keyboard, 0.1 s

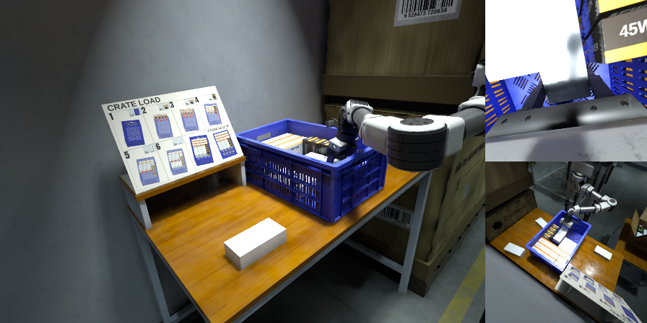R 303 415 880, -19 95 24, 79 0 62, 73. Base. Camera 1327, -3 39 92, 100 9 0

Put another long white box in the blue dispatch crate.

> d1 f13 s1 x5
